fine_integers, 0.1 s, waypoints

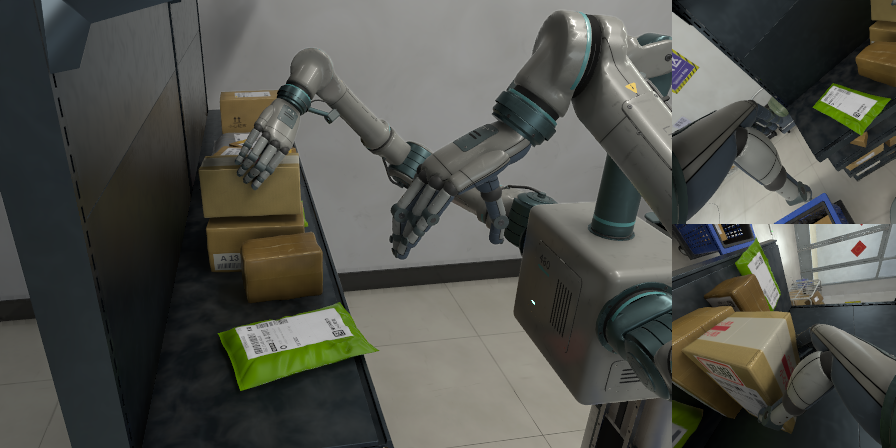R 612 -252 189, 63 -11 -77, 7 99 -9, 85, tips 14 -7 122, 21 97 121, 4 88 123, -13 88 119, -28 89 104. L 398 200 262, 0 0 -100, -100 0 0, 93, tips 15 10 122, 21 -103 119, 4 -105 123, -13 -106 119, -28 -102 98. Camera 593 724 534, -12 -90 -43, -99 13 0
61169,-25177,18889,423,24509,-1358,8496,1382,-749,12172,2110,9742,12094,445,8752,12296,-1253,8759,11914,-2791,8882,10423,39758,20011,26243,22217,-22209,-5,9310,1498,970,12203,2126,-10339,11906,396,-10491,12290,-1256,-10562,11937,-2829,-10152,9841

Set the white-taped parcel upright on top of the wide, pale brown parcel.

60968,-25197,18791,418,24492,-1370,6955,1138,2016,12278,2030,8624,12300,423,7368,12095,-1247,8634,11919,-2790,8973,10427,39704,20079,26306,22217,-22207,-2,9310,1498,970,12203,2126,-10339,11906,396,-10491,12290,-1256,-10562,11937,-2829,-10152,9841
